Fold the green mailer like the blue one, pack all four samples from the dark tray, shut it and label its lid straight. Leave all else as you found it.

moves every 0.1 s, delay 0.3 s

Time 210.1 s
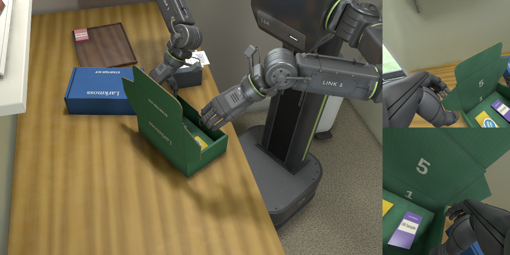C549 R476711474508600503408509461066t513500605i518579605m504578605r489579602l477577591e474634549 L512674417478591536585500553036t512485604i518436605m504436605r490436602l477434592e617643410

R460498552502502498500
R460499552502502498500e503520557
R460499552502502498500e506522551
R460499552501502497500e509519546
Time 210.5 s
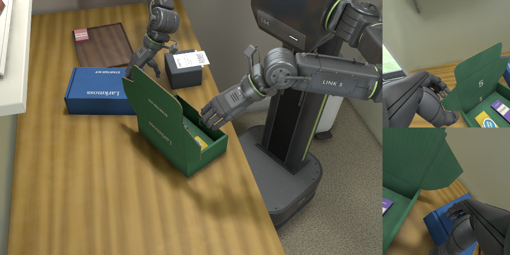C549 R462711493513599504408513463066t513500605i518579605m504578605r489579602l477577591e472636571 L512674418478591536585500553036t512485604i518436605m504436605r490436602l477434592e617643410

R460499552501502498500e511516541
R461500552e513517539
R461499552500502502500e514519536
R461500552500502503500e515517533
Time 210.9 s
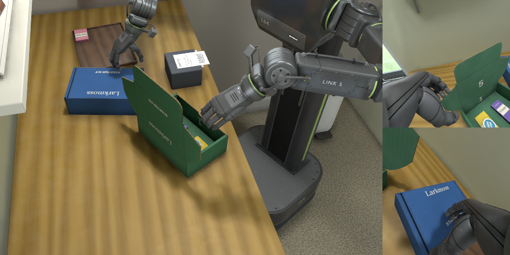C549 R447710512516599506408517465066t513500605i518579605m504578605r489579602l477577591e474643591 L512674418478591536585500553036t512485604i518436605m504436605r490436602l477434592e617643410

R461500552499502504500e515513528
R461501552499502505500e514511524
R461500551499502505500e513508520
R462501552499502504500
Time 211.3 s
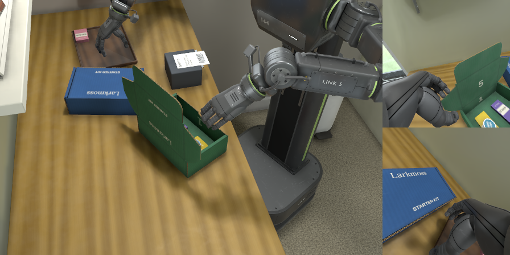C549 R435710529517598505407517467066t513500605i518579605m504578605r489579602l477577591e480650605 L512674418478591536585500553036t512485604i518436605m504436605r490436602l477434592e617643410

R462502551499502504500
R462502551499502505500
R463503549499501505500
R465504548499501505500
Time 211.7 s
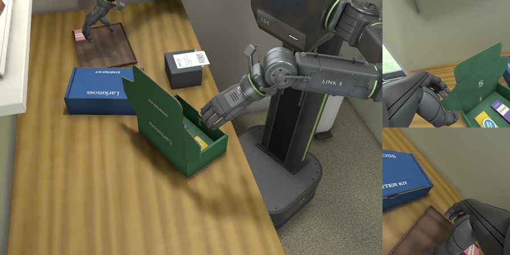C549 R418711551511599503406512469066t513500605i518579605m504578605r489579602l477577591e485654613 L512674418478591536585500553036t512485604i518436605m504436605r490436602l477434592e617643410

R466508545499502505500
R468514543499502505500
R471527538499502505500
R475536533499501505500
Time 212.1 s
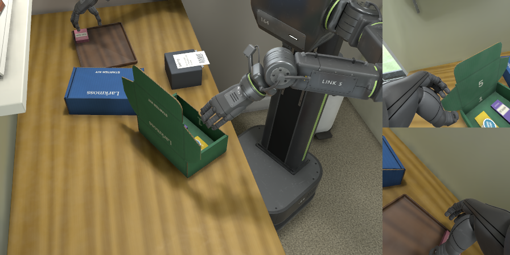C549 R405713570506600501405507470066t513500605i518579605m504578605r489579602l477577591e487655616 L512674418478591536585500553036t512485604i518436605m504436605r490436602l477434592e617643410

R484528521499501505500
R493514510
hold
hold
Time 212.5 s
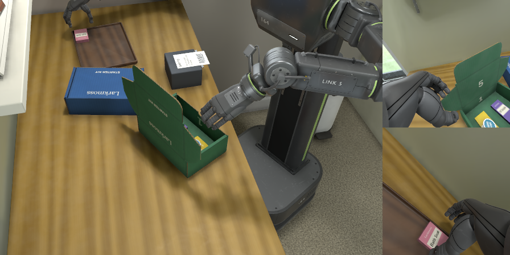C549 R394721585501600500404501472066t513500605i518579605m504578605r489579602l477577591e484657612 L512674418478591536585500553036t512485604i518436605m504436605r490436602l477434592e617643410

hold
hold
R501499499
R501499498
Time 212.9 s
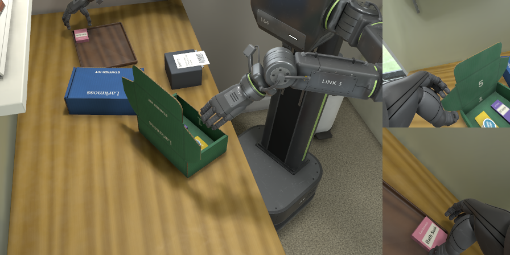C549 R392725587498600499404498473066t513500605i518579605m504578605r489579602l477577591e483658611 L512674418478591536585500553036t512485604i518436605m504436605r490436602l477434592e617643410

hold
hold
hold
R506510502502500495500
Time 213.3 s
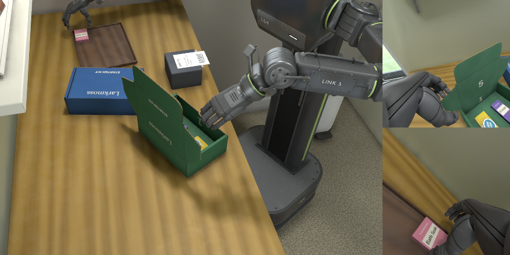C549 R392725587498600499404498473066t513500605i518579605m504578605r489579602l477577591e483658611 L511674418478591536585500553036t512485604i518436605m504436605r490436602l477434592e617643410

R509520505503500491500
R508522504
R505515502501500496500
R503507501
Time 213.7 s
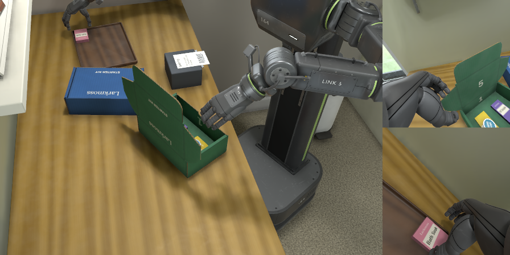C549 R392726587500600500404500473066t513500605i518579605m504578605r489579602l477577591e483658610 L512674418478591536585500553036t512485604i518436605m504436605r490436602l477434592e617643410

R503503501
R505501501
R507501502
R509501502
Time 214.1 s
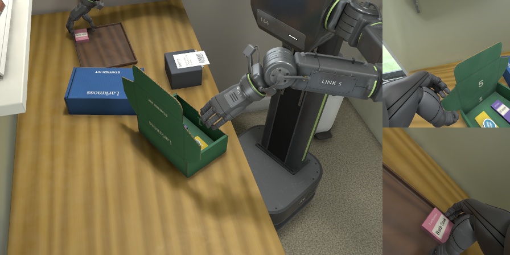C549 R394733588507600502404507473066t513500605i518579605m504578605r489579602l477577591e481660607 L511674418478591536585500553036t512485604i518436605m504436605r490436602l477434592e617643410

R511500503i500497500
R512500503
R512499504
R509498503
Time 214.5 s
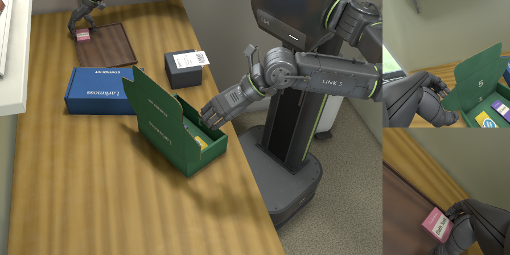C549 R396733589507600502404507473068t513500605i517581605m504579605r489579602l477577591e482659609 L512674418478591536585500553036t512485604i518436605m504436605r490436602l477434592e617643410

R505497501500500501500i500501500
R499494498499499505500
R496490498497500508500
R497491499497500507500
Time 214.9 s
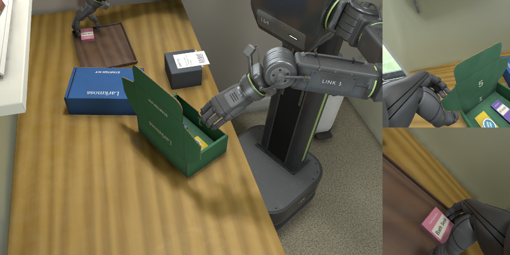C549 R399734590507600502404507473066t513500605i517578605m504579605r489579602l477577591e485659613 L512674418478591536585500553036t512485604i518436605m504436605r490436602l477434592e617643410

hold
R500498499
hold
hold
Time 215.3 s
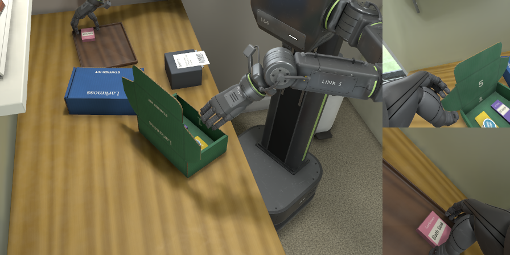C549 R398731589500600500404500473066t513500605i517579605m504579605r489579602l477577591e487659615 L511674418478591536585500553036t512485604i518436605m504436605r490436602l477434592e617643410

R502503498500503500500t500502500i500498500m500498500r500498500l500501500
R503507497500505500500t500504500i500497500m500499500
R502512497t500502500i500498500m500498500
R502513498501502501500
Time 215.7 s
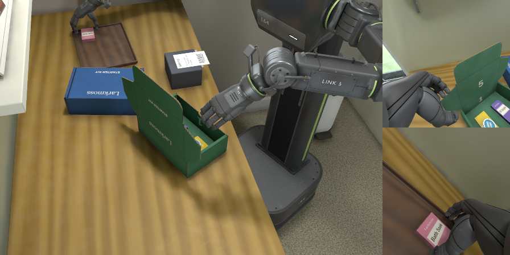C549 R397731589499600499404499473066t513500605i517579605m504579605r489579602l477577591e487659615 L511674418478591536585500553036t512485604i518436605m504436605r490436602l477434592e617643410

R501509499
R502504500
hold
Rt500503500i500496500m500497500r500498500l500498501
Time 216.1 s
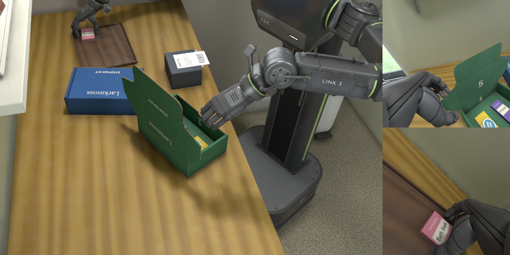C549 R398735588499600499403499477062t513502605i517577605m504577605r489577602l477578591e486659613 L512674418478591536585500553036t512485604i518436605m504436605r490436602l477434592e617643410

Rt500505500i500494500m500495500r500496500l500496501
Ri500494500m500495500r500496500l500496501
Rt500505500i500494500m500495500r500495500l500494500
Rt500505500i500494500m500495500r500495500l500495500
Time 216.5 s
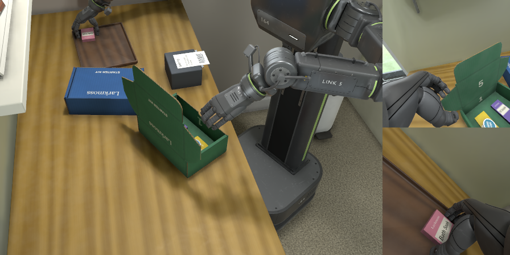C549 R398736588498600500403498477061t513503605i517576605m504576605r489577602l477578591e485660613 L512674418478591536585500553036t512485604i518436605m504436605r490436602l477434592e617643410

Rt500505500i500494500m500495500r500495500l500496500
Rt500505500i500495500m500495500r500495500l500495500
Rt500501500i500501500m500495500r500495500l500495500
Ri500501500m500495500r500495500
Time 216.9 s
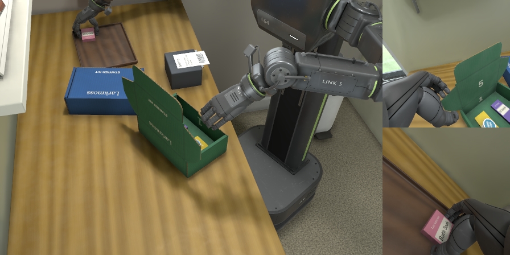C549 R398736588499600500403499477051t512505604i517568605m504570605r489571602l477570592e485660613 L512674418478591536585500553036t512485604i518436605m504436605r490436602l477434592e617643410

Rt500505500i500498500m499500500r500494500l500496500
Rt501512500i500494500m500499500r500496500
Rt501518499i500492499m500498499r500498499
R501499500t501518498i500493499
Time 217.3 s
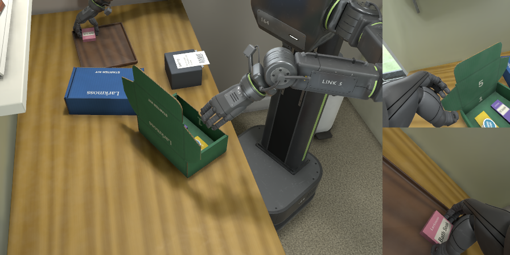C549 R398736588498600500403499477048t512505604i517567605m504565605r489566602l477565592e485660613 L512674418478591536585500553036t512485604i518436605m504436605r490436602l477434592e617643410

R500494500t501518498i500492499m500496499
R500486500t500517498l500499500
R501471500i500491499m500495499
R502460501r501498500
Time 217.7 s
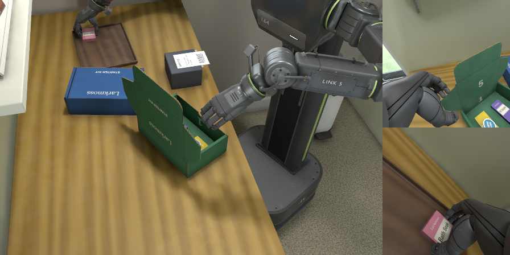C549 R398736588499600500403499477046t513507605i517565605m503566605r489565602l477562592e485660613 L512674418478591536585500553036t512485604i518436605m504436605r490436602l477434592e617643410

R502467500
hold
R501495500
hold
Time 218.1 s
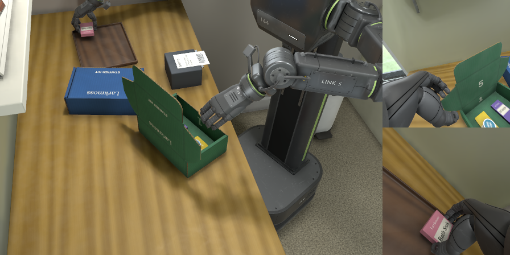C549 R398728588498600500403498477045t513508604i518566605m503566605r489565602l477562592e488658616 L511674418478591536585500553036t512485604i518436605m504436605r490436602l477434592e617643410

hold
hold
hold
hold
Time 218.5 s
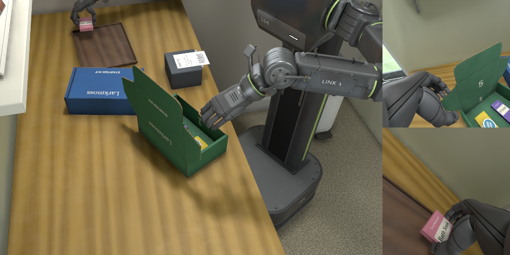C549 R398724588498600500403498477045t513508604i518566605m503566605r490566602l477562592e489658617 L511674418478591536585500553036t512485604i518436605m504436605r490436602l477434592e617643410

R502499500t498516498
hold
hold
hold
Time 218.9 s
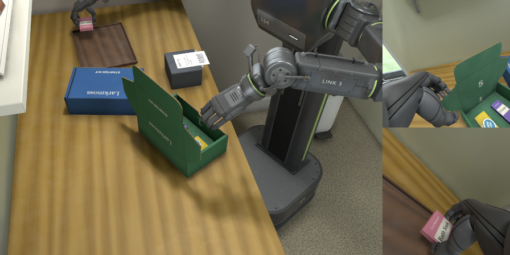C549 R398724588498600500403498477045t513508604i518566605m503566605r490566602l477562592e489658617 L512674418478591536585500553036t512485604i518436605m504436605r490436602l477434592e617643410

R509481488500499498500
R518465476501498496500
R526464465501496495500
R530475461501496496500t501516499m501495499
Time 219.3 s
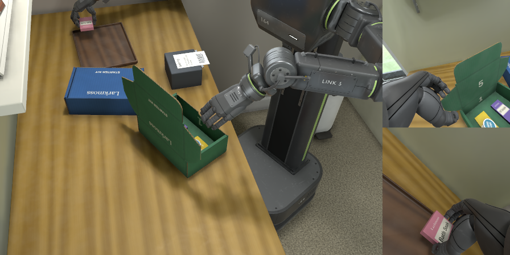C549 R398724588499600500403499477045t512508604i518565605m503566605r490566602l477562592e489658618 L512674418478591536585500553036t512485604i518436605m504436605r490436602l477434592e617643410

R532486456501495496500
R533492454501494496500
R535495451502494496500
R537496449502494496500
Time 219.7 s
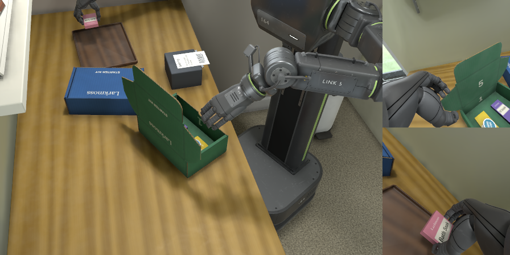C549 R407713576503600501404504473045t512508604i518565605m504566605r490566602l477562592e491657620 L512674418478591536585500553036t512485604i518436605m504436605r490436602l477434592e617643410

R538497448501494496500
R538497448501495496500
R539497447501495497500
R539498447501495497500e483492477 Le499501500
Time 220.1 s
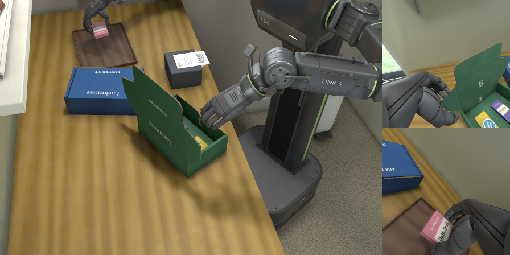C549 R417711560507600504406508467045t512508605i518565605m504566605r490566602l477562592e490656618 L511674418478591536585500553036t512485604i518436605m504436605r490436602l477434592e617643410

R538498448501494497500
R538498448501494496500
R538498448501494496500t502517498r500498500
R538499448500494497500
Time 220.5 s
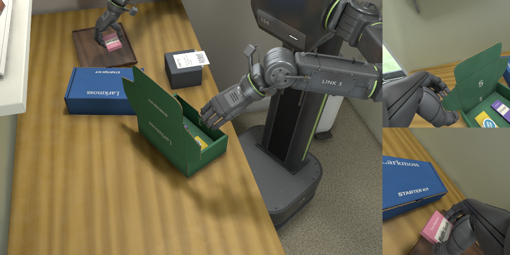C549 R432711538511599506409513460045t512508605i518565605m504566605r490566602l477562592e485655612 L512674418478591536585500553036t512485604i518436605m504436605r490436602l477434592e617643410

R538499448499494499500e483491461
R539500449498495501500
R538499449498495503500
R538500449497495503500
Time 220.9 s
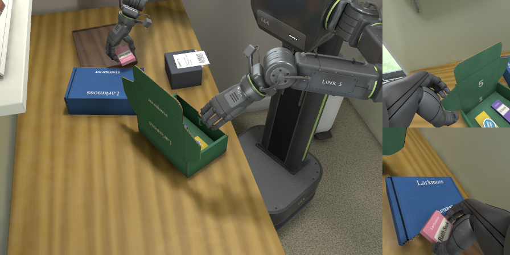C549 R445710518514599508413516454045t513508605i518566605m504566605r490566602l477562592e477652601 L512674418478591536585500553036t512485604i518436605m504436605r490436602l477434592e617643410

R539501449497494503500e490496450
R539502449497494503500e493495447
R538502449497494504500
R537502450497494504500
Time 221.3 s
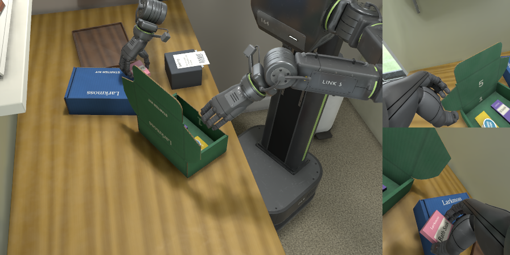C549 R458711499511599507415513448045t513508605i518566605m504566605r490566602l477562592e472650585 L512674418478591536585500553036t512485604i518436605m504436605r490436602l477434592e617643410

R536503452497495503500
R535506455497495503500
R532515458496495503500t499516498r500497499e507511452
R529525462496495504500e509515455
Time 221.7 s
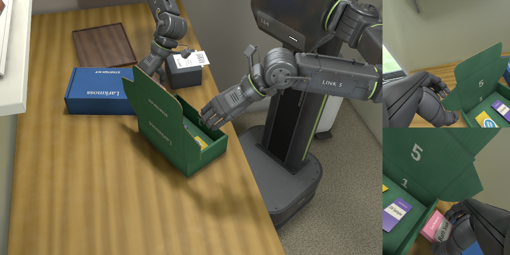C549 R471712479505600505419507441045t513508605i518566605m504566605r490566602l477562592e469649566 L512674418478591536585500553036t512485604i518436605m504436605r490436602l477434592e617643410

R523540471496497504500e509523461
R516548481497498503500
R509542491
R503529498
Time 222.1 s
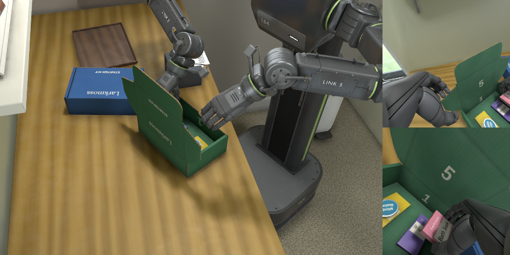C549 R482718463501600501423501437045t513508605i518565605m504566605r490565602l477562592e471652548 L512674417478591536585500553036t512485604i518436605m504436605r490436602l477434592e617643410

R500515502
hold
hold
hold
